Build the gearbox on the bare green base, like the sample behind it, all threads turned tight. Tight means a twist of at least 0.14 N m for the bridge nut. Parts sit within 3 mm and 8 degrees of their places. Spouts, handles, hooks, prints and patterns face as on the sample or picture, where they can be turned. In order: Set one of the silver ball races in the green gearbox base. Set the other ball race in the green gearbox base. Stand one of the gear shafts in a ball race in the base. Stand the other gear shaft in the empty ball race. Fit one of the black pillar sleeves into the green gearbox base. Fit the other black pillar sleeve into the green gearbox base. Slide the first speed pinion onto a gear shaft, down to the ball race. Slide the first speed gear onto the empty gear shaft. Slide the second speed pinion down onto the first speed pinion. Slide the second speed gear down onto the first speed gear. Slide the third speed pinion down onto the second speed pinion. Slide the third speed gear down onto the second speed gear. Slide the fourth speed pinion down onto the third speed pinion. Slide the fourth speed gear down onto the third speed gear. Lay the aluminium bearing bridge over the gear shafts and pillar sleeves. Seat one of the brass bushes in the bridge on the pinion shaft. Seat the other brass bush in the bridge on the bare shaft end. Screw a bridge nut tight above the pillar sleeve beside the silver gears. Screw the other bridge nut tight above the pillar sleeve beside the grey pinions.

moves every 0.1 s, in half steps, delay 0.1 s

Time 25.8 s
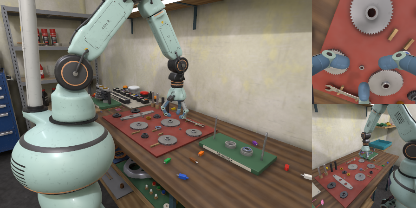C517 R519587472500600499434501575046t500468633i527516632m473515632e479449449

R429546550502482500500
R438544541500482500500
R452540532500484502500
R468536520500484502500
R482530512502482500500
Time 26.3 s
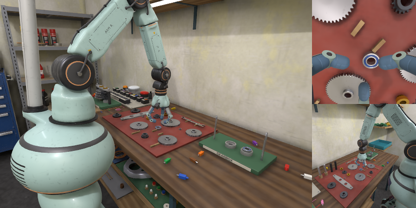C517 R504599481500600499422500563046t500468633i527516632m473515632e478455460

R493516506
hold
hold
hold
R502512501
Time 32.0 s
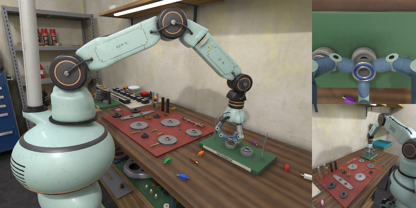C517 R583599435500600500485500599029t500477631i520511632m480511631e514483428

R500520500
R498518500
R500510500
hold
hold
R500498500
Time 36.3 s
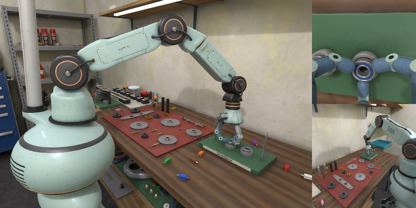C517 R583600435500598482485518597029t500477632i519511632m480510632e514486434

hold
R498500500
R500506500
R500510500
R500512500
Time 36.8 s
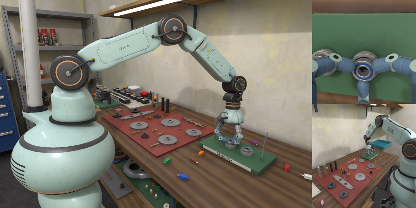C517 R583600435500598482485518597029t500477632i519511632m480510632e514486434

hold
R500512500
hold
hold
R500502498
R500496498
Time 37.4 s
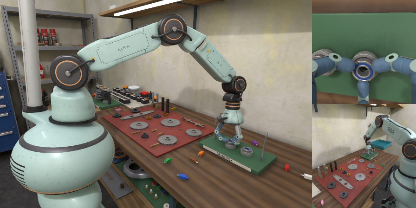C517 R583601435500598482485518597029t500477632i519511632m480510632e514486434

R500494498
hold
R500500500
R500506500
R500510500
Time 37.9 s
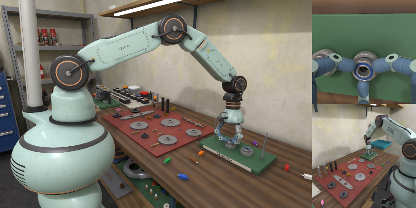C517 R583600435500598482485518597029t500477632i519511632m480511632e514486434

R500514500
hold
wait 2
R500508500t500504498i494498497m507497497
R500504500t500500501i499500500m501500500
R500502500t500498500i502501500m498501500
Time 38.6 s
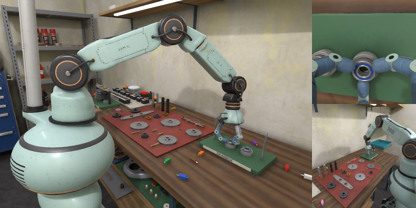C517 R583601435500598482485518597029t500477631i519511632m480511632e514486434

R500498500502500500500t500496500i503502500m497502500
R500494498510500500500
R500488498521500501500t500498500
R500486498525500500500i502501500
R500488498523500501500t500499501m499501501
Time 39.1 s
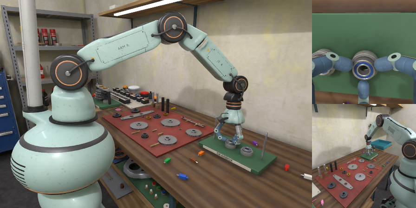C517 R583598435500600494485506599037t500473631i523513632m477512632e513483430

R500492498515500501500
hold
hold
hold
Rt500513500i490495500m511494500
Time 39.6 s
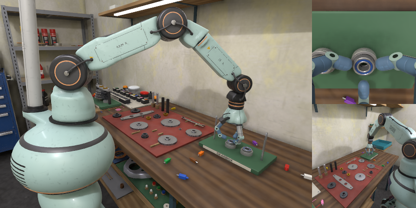C517 R583597435500600500485500599039t500472632i524513632m476513633e513482428

hold
Rt500511500i490494500
Rt500501499i496498498m505498497
Rt500509493i485491489m515492488
Rt500499499i498499498m503499498
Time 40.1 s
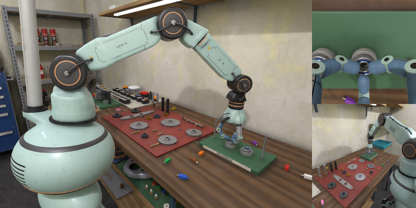C517 R583597435500600500485500599011t500485631i512507630m489506630e513482428

Rt500508495i487492491m513492491
Rt500497504i505503505m494503506
Rt500504499i495497498m504498499
Rt500497504i505504505m494505505
hold
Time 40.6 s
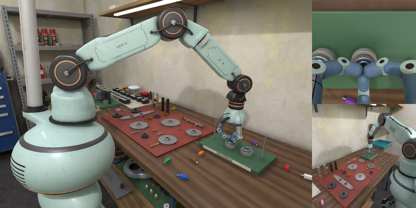C517 R583597435500600500485500599002t500489630i508504629m493503629e513482428

hold
R500506500
R500516500
R500522500m499500501
R500524500
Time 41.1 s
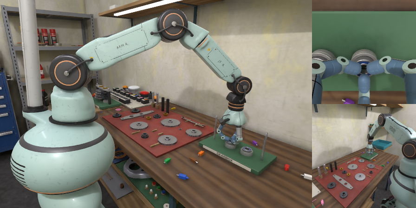C517 R583599435500600500485500599010t500487632i512506632m489507632e514483428

R500532500t500499501
R498538500i501501502
R498540500t500498502i501501502
Rt500501500i497499499m503497499
Rt500506498i491496496m509494495
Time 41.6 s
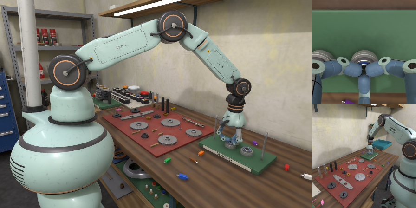C517 R583601435501600500485500599005t500489628i509505627m491505628e514484428

Rt500510495i486492491m514491490
Rt500509497i487493492m513492491
R496522501t500507498i490494494m511493493
R496508501t500499502i499500500m502499500
R496492501t500489505i510506505m491505505
R498476500t500485506i514509506m487508506
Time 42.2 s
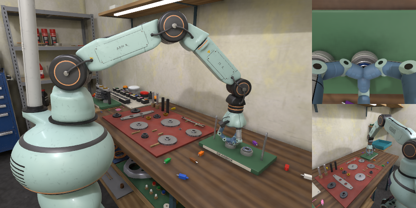C517 R583601435500600500485500599002t500489628i507504627m492504628e514484428

R500454500
R498436500
R500420500
R500406498
R492404508
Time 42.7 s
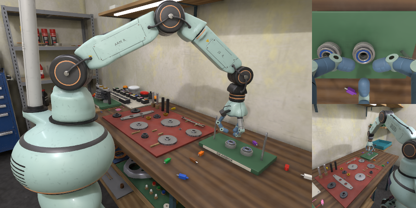C517 R583582435500600500485500599030t500476633i520512632m481511633e508473428

R482412527
R467436553
R454468575
R446490587
R445500591
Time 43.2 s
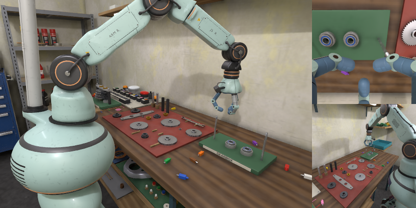C517 R573567451500600500485500599030t500476633i520512632m480511633e498461435

R443502591
R443500591
R443502589
R443502591
R443504591
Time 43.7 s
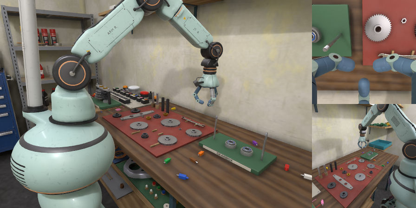C517 R559568473500600500485500599030t500476633i520512632m480511633e490457446

R445504589
R443504591
R443502591
R445502589
R445504589
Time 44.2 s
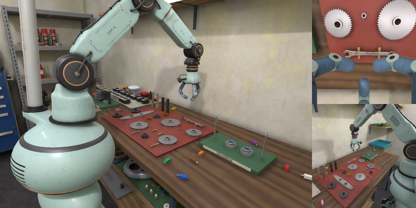C517 R543568498500600500485500599030t500476633i520512632m480511633e483457457

R443504591
R443502591
R443504591
R445504589
R443504591
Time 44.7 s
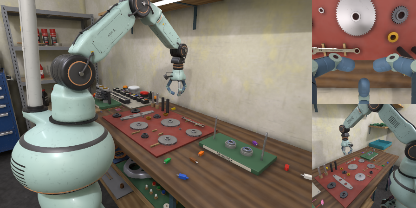C517 R527569523500600500485500599030t500476633i520512632m480511633e476461469

R445502591
R445502591
R445504591
R443504591
R443504591
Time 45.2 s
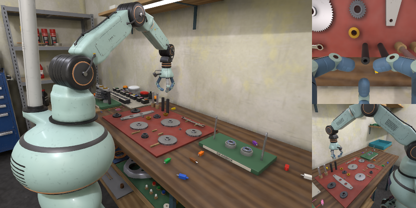C517 R510570551500600500485500599030t500476633i520512632m480511633e470471482

R445504589
R445504589
R449506580
R457514570
R471520550
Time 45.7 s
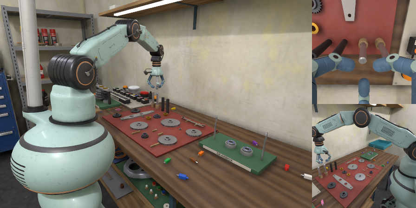C517 R497571571500600499485501599030t500476633i520512632m480511633e464488495

R483526531
R491522514
hold
hold
hold
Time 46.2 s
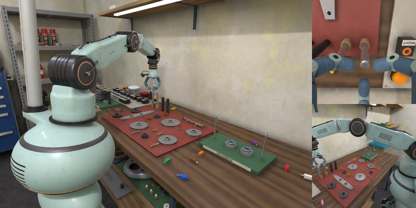C517 R493576577500600500485500599030t500476633i520512632m480511633e463494498

hold
R500516502
R499532502
R499546502
R500550502
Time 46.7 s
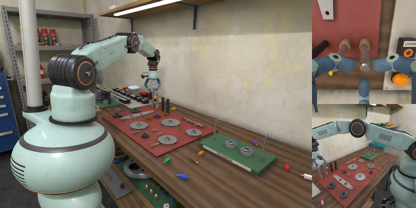C517 R493582578500600500485500599030t500476633i520512632m480511633e463498499

R500546500
R500534500
R500518500
hold
R500500500
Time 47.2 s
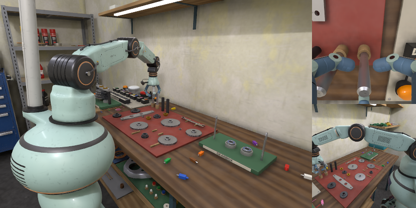C517 R493590578500600500485500599030t500476633i520512632m480511633e464502499

hold
Rt500507500i496498500m505497500
hold
Ri496497500
Rt500504500i496497500m505497500
Rt500503500i496497500m505497500
Rt500504500i496498500m505497500
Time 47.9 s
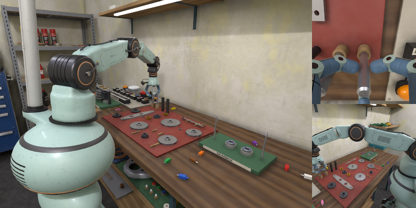C517 R493590578500600500485500599017t500484633i515509633m486508633e464502499

Rt500504499i496498500m505497499
Rt500505497i493496496m507496495
Rt500515488i480489482m520488481
Rt500523478i471484466m529483464
Rt500525476i470483462m531482460
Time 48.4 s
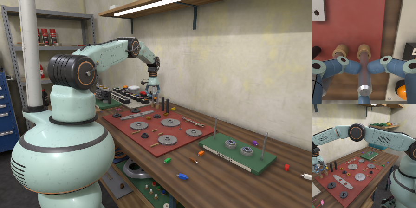C517 R493590578500600500485500599010t500487632i512507632m489506632e464502499

Rt500523478i470483465m530483463
Rt500520482i473484471m527484469
Rt500517486i476486476m524485475
hold
R500496500t500517485
R500482500
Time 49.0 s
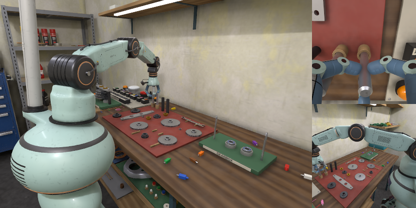C517 R493590578500600500485500599010t500488632i513507632m489506632e464502499

R500464500
R500444498
R501426496t500519484i474485473m526485472
R506408490t500521481i472484469m528484467
R512398481t500523479i470483465m530483463
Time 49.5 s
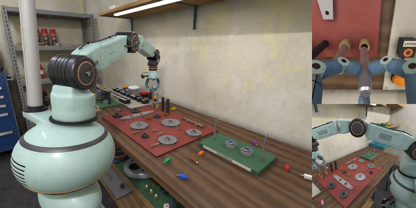C517 R494573577500600500485500599010t500488632i513507632m489507632e463492497

R517400469t500524477i469482462m531482460
R525410459
R537434440
R549464421
R555484411
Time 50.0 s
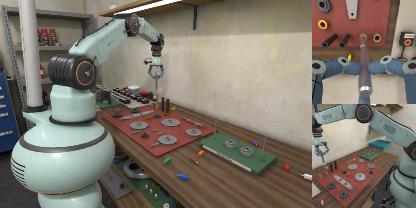C517 R503553563500600500485500599010t500488632i513507632m490507632e466472486

R557494411
R558496408
R557496409
R557496409
R557498409
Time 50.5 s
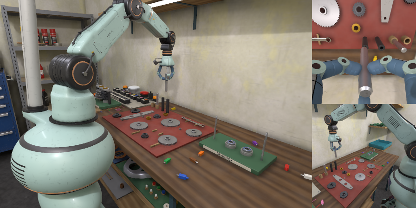C517 R520552535500600501485499599010t500488632i513507632m490507632e471459471

R558498408
R559496410
R559496410
R557496409
R557498409
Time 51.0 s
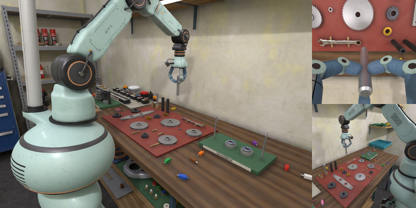C517 R535551513500600501485499599010t500488632i513507632m490507632e476453459

R557496411
R557496411
R557496411
R557498411
R557498409
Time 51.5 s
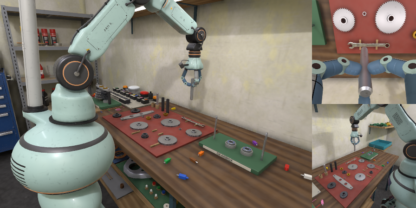C517 R551551488500600501485499599010t500488632i513507632m490507632e482451448

R557496409
R558496408
R557498411
R557498411
R558496408
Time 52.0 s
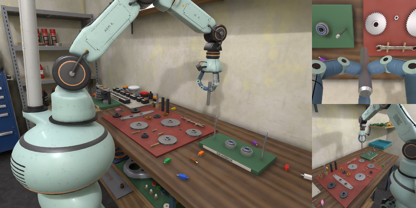C517 R567550463500600501485499599010t500488632i513507632m490507632e490454438

R558496408
R557496411
R557496411
R558498408
R559500410
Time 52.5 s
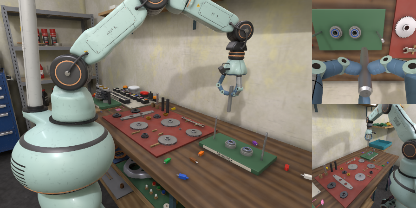C517 R583549438500600501485499599010t500488632i513507632m490507632e500461428

R557508411
R551524418
R533556447
R515584478t500523478i469483461
R505586497
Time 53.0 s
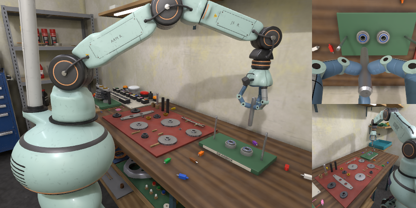C517 R594561421499600501485499599010t500488632i513507632m490507632e510474419

R500576502
R499556502
R500538500
R500518500
hold
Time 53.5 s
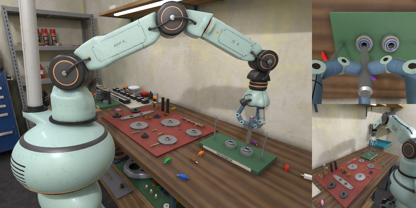C517 R594575421500600500485500599010t500488632i513507632m490507632e513479420

R498500500
hold
R500502500
R502514500
R502528500
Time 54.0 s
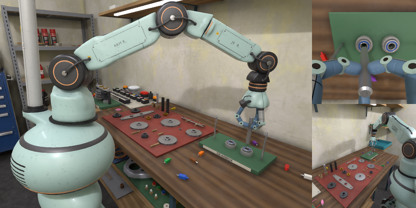C517 R594577421500600500485500599010t500488632i513507632m490507632e513480420

R502532500
R500526500
R500522500
R500522500
R500528500
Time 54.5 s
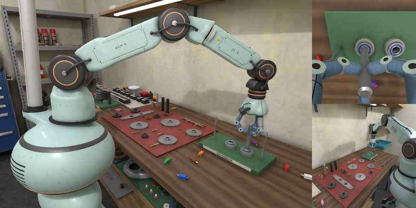C517 R594583421500600500485500599010t500488632i513507632m489507632e515484420

R500534500
R498538499
R498536499
R500528500
Rt500524477i469482463m531482461
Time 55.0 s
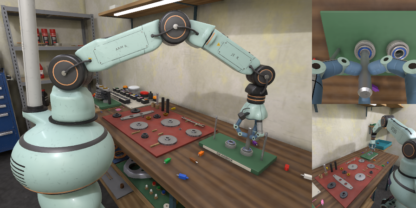C517 R594587421501600500485500599010t500488631i513508631m489507632e516486420

hold
hold
R498516500t500513490i481489485m519488484
R498508500t500499500i499499500m501499500
R500504500t500498500i501501500m499501500
R500500498t500496500i503502500m497502500
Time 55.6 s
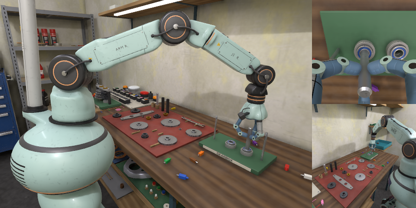C517 R594587421500600500485500599013t500486632i514508632m488507632e516486420

R498498499t500491500i508505500m491505500
R500496500t500491501i509505501m490505500
R500482500t500494501i505503501m492504500
R500466500i501500500m497501500
R498444500i499499500
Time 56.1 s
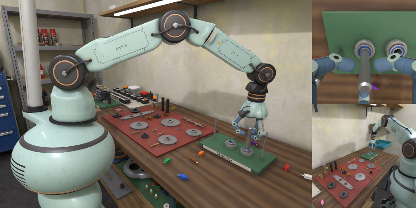C517 R594582421500600500485500599031t500477633i521512632m479512632e515483420

R495430505
R482432527m501500500
R466446555
R452468577
R445490587
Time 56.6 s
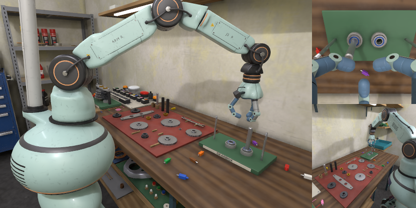C517 R587568432500600500485500599030t500477633i520511632m480512632e507470425

R442500592
R442500594
R443500591
R443500591
R443500589
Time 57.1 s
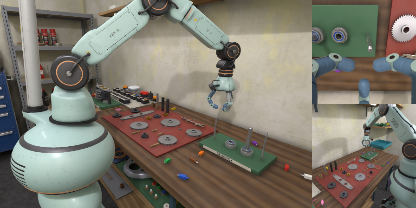C517 R570568459500600500485500599030t500477633i520511632m480512632e498461438

R443502589
R443502591
R442504594
R442504592
R443504591
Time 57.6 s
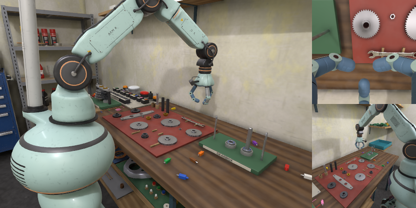C517 R554568484500600500485500599030t500477633i520511632m480512632e489458449

R443504591
R442504592
R442504592
R443506589
R443506591
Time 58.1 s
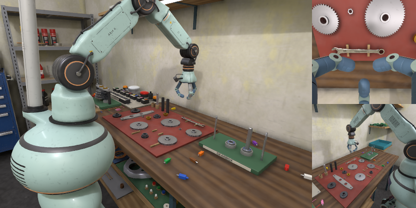C517 R539569507500600500485500599030t500477633i520511632m480512632e482459460

R444504593
R443504591
R443504589
R443504591
R442504592
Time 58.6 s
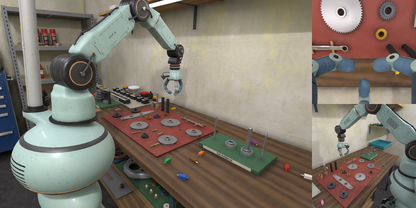C517 R523571532500600500485500599030t500477633i520511632m480512632e476464473

R443504591
R443504591
R445506589
R446506587502502500500
R452508577
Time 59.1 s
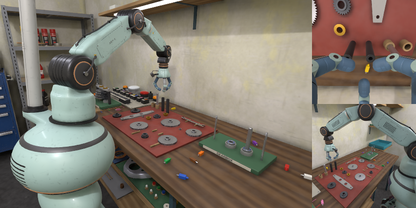C517 R506572559500600500486500599030t500477633i520511632m480512632e469475486

R459512563
R473518543
R486520526
R495514512
hold
